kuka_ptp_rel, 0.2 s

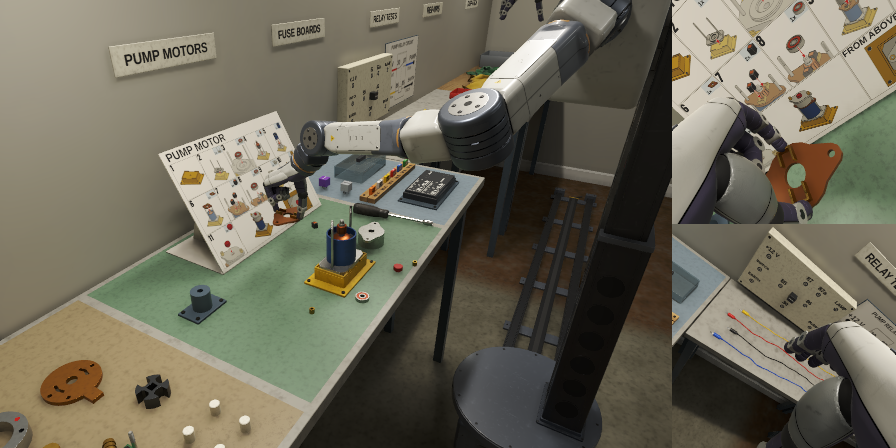R joints -47 65 93 129 93 -98 14, 305 -469 494, 0 0 -100, 100 0 0, 96, tips 15 -12 123, 21 106 124, 4 106 125, -13 107 122, -28 104 102. L joints 29 62 -43 84 53 -40 21, 579 451 130, 2 0 -100, -100 -1 -2, 34, tips 15 -13 125, 15 -79 125, 6 -45 63, -10 -42 56, -22 -42 51. Torso joints 897. Camera 5 1210 608, 44 -76 -48, -86 -51 0

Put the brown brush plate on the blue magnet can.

R: PTP_REL {A1 0.05, A2 -0.06, A3 0.11, A4 0.11, A5 0.07, A6 -0.10, A7 0.04}
L: PTP_REL {A1 -3.08, A2 7.61, A3 2.14, A4 9.43, A5 1.20, A6 -1.29, A7 5.01}
L: GRIP(18.7)
